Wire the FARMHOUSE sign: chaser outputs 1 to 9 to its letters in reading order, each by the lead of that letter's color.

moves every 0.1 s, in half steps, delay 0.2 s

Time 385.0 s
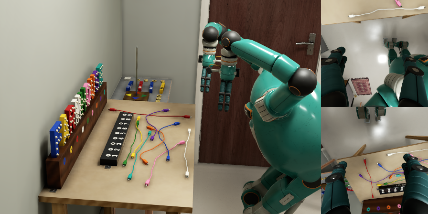C523 R554669733499600500478500403126t500425646i512574647m488574647e572624805 L564655646501600500522500597126t500575645i512426647m488426647e618618600

hold
B504501502
B516504508
B531509517
B544513524
B552516528
B555517529
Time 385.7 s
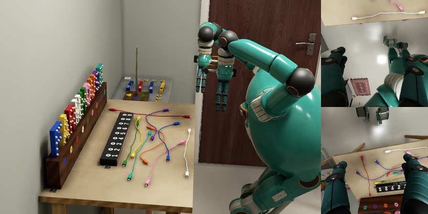C523 R546669730499600500481499402126t500425646i512574647m488574647e563624803 L558654643500600500519500598126t500575645i512426647m488426647e615618599

B552516528
B545514524
B533510518
B518505510
hold
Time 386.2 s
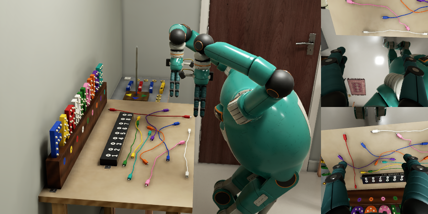C523 R515669717500600500491500400126t500425646i512574647m488574647e526625791 L536655631501600500509499600126t500575645i512426647m488426647e598618594

hold
hold
hold
hold
hold
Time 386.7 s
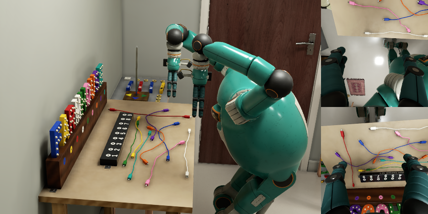C523 R514669716499600500492500400126t500425646i512574647m488574647e520624789 L536654630501600500508500600126t500575645i512426647m488426647e596618593

hold
R502502502502496498500t500504500i500496500m500496500 L494508495t500496500i500504500m500504500e493508491
R500506502503492494500t500512500i500488500m500488500 L485520487t500488500i500512500m500512500e483518483
R498510504503488492500 L474536478t500488500i500512500m500512500e476528476
R499514506505486490500t500510499i500490499m500490499 L465548469t500490500i500511500m500511500e478524478
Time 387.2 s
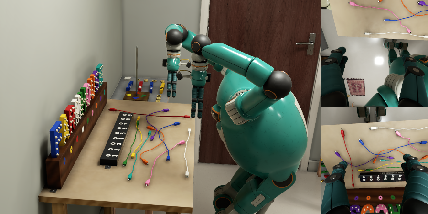C523 R514669716500600500494500400126t500428646i512571647m488571647e520625789 L535656630501600500508500600126t500573646i512429647m488429647e595619592

R501518508507484489500t500507499i500490499m500490499 L459556464t500493500i500511500m500511500
R501520510505484488500t500506500i500489500m500489500 L457560464t500494500i500511500m500511500
R501522512505484488500t500506500i500488500m500488500 L455562464498498500500t500495500i500511500m500511500
R501522512505484488500t500506500i500487500m500487500 L455558468496496502500t500494500i500511500m500511500
R501522510503484488500t500508500i500488500m500488500 L454554480490486503500t500493500i500511500m500511500
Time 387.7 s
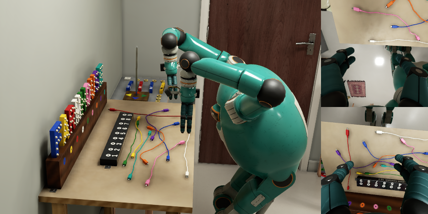C523 R514674718510599505508505400093t500442645i512553647m488553646e518628788 L524670621501600501508499600093t500558646i512448647m488448647e590624587

R501522510503484486500t500508500i500488500m500488500 L450550496484476503500t500492500i500511500m500511500
R501520510503484486500t500509500i500488500m500488500e498504498 L449546514480470504500t500491500i500512500m500512500
R501522510503484488500t500509500i500488500m500488500e502496500 L449542528477468506500t500491500i500512500m500512500
R501520510503484488500t500509500i500488500m500488500e498504498 L455538532477468506500t500491500i500512500m500512500
R501520510503484488500t500510500i500488500m500488500e494514497 L461536535479468508500t500491500i500513500m500513500e366626490
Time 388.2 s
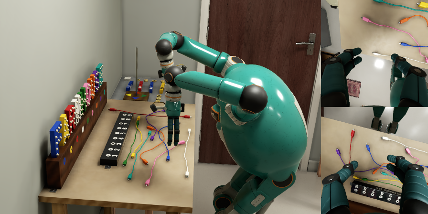C523 R514680721520597511523506403064t500454646i512535647m488535647e516633787 L511683619500599488489512599065t500547646i512464647m488464647e575629585

R499518510501486488500t500512500i500490500m500490500 L473526538481472508500t500489500i500512500m500512500e394582513
R501516510501490490500t500512500i500495500m500495500 L484512541483476509500t500488500i500506500m500506500e428522524
R503514508501490490500t500512500i500496500m500496500e500502498 L495506540485478509500t500487499i500504499m500504499e450486526
R503512506501490492500t500509500i500499500m500499500e502490496 L505498539485480509500t500490499e462468527
R501514506501490492500t500508498i500492498m500492498e500498498 L512492541487480509500t500492498i500508498m500508498e465458531
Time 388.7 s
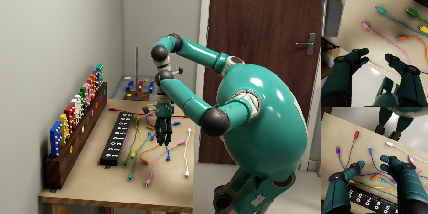C523 R515685724528595516536505407034t500470646i512521647m488521647e515636787 L504690628499595470464527589035t500531646i512479647m488479647e546651584

R499514506501490492500t500503500i500499500m500499500e496506498 L516488544487480509500t500496500i500501500m500501500e465456535
R499518508501488490500t500508498i500494499m500494499 L523484554485476511500t500492498i500505499m500505499e458446547
R501520510501486488500t500517494i500489496m500489496 L531480563481474512500t500482494i500511496m500511496e448436564
R503520512499486486500t500500501i500503501m500503501e496512498 L537478565481472516500t500500501i500497501m500497501e449432574
R503520512499486486500e498500496 L541480562480470518500i500494502m500494502e453438578
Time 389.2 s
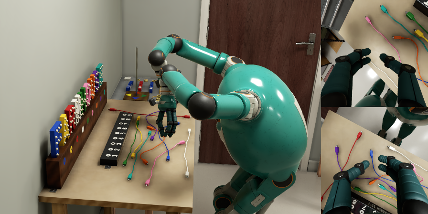C523 R515689726534592520546502411016t500482644i512515646m488515646e514637786 L508687640498590456444535575017t500518644i512485646m488485646e535640594

R501522510499486486500e497506494 L540490554480470518500e459444583
R501522508499486486500e495516494 L534502543480472518500e471442584
R501522510499486484500t500499500i500501500m500501500e494512495 L523516530480474520500t500501500e479448580
R501522512499486484500e499502494 L513528517480476522500e481458575
R501522510499486486500e497508494 L505528508484480519500e483476559
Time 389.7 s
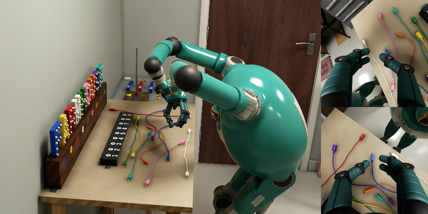C523 R516694728544586525557495418022t500480646i512519647m488519647e513640786 L518684654496579438421536550022t500520646i512481647m488481647e524623615

R501520510497486486500e494516495 L502520502489484513500
R501522510497486484500 L500512500495492508500
R501522510497488484500e495516494
R501522508497488486500e497506490 L500500500500500500500
R501522508497488486500e497510492
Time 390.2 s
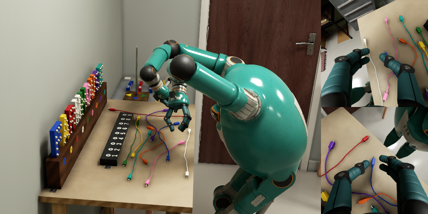C523 R516700732552580530566484426022t500480645i512519647m488519647e512643784 L519689655496571429411530535022t500520645i512481647m488481647e519617628

R501526506497488484500e493522487
R500528504497488484500
R498520500497490488500
R500512498497492492500e497508488
R500506500498496496500e499498490
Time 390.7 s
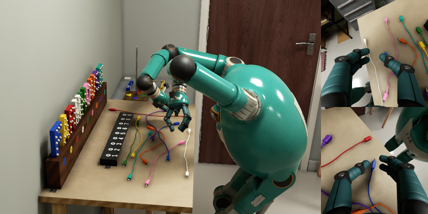C523 R517706733560572534570473434022t500480645i512519647m488519647e511648781 L519689655496571429411530535022t500520645i512481647m488481647e519618628

hold
hold
hold
R504514498
R506530497
R504538496
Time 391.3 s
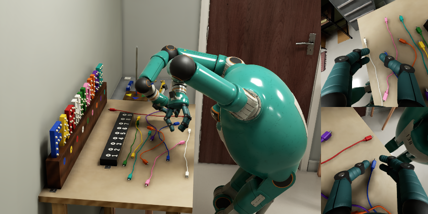C523 R517708733561571535571470436022t500480645i512519647m488519647e510649780 L519689655496571429411530535022t500520645i512481647m488481647e519618628

R502536498
R502530500
R502522500
R500512500500498500500
hold
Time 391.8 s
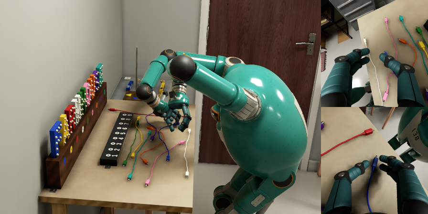C523 R518716733561571535571470436022t500480645i512519647m488519647e509654779 L519689655496571429411530535022t500520645i512481647m488481647e519618628

R500500500500500500500
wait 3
R500502500
R500504500
hold
hold
